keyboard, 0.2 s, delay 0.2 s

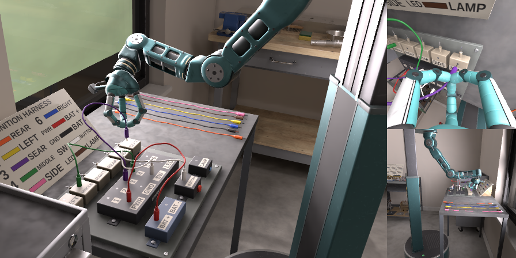R -161 510 973, 14 89 -44, 71 22 67, 0, tips 0 -10 137, 4 2 136, -9 5 137. Base. Camera 1397, 3 46 89, 100 -6 0

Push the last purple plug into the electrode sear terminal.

> a1 f4 x1
